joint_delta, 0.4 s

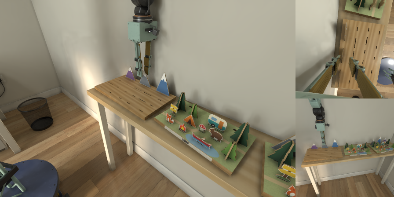R joints -39 60 97 0 23 71, 660 507 871, 0 0 -100, -52 -85 0, 38. Torso joints 307. Camera 844 -232 1184, -18 82 -54, 98 21 0

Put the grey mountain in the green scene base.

R500522496499480500500
